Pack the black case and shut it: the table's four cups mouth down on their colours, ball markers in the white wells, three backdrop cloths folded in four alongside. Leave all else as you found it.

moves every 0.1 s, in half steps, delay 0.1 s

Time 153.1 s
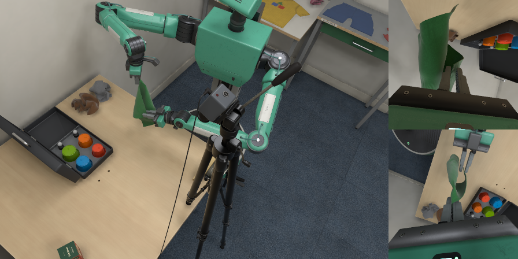C554 R458760497500600500500500400002e414726576 L465804486411531533465500406012e602780437

hold
L503498503500500500494
L503498503500500500494
hold
L502498500500500500495
hold
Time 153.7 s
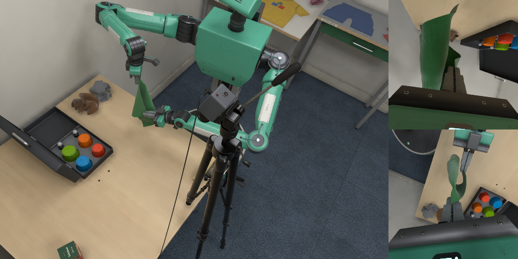C554 R458760497500600500500500400002e414726576 L465804486411531533465500406002e602780437

hold
hold
hold
hold
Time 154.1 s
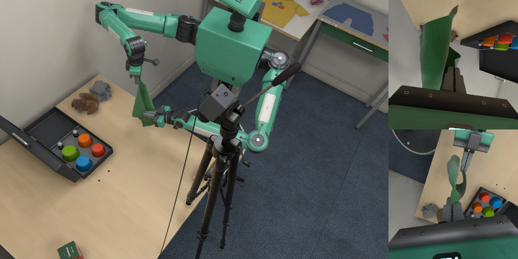C554 R458760497500600500500500400002e414726576 L465804486411532533465500406002e602780437

hold
hold
R506502501498502500500 L513498499499502496500
R510508500499504498500 L524500494496504491500e504450476
